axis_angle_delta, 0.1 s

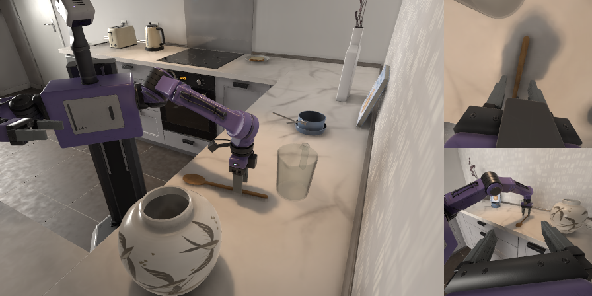R 397 -83 1129, 21 97 -7, 96 -20 21, 94. L 598 451 946, 0 0 -100, 80 -61 0, 47. Camera 1238 206 1509, -81 24 -53, 29 96 -2

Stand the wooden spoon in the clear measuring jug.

right position: 0.0 0.0 0.0
left position: 0.0 0.0 -0.7
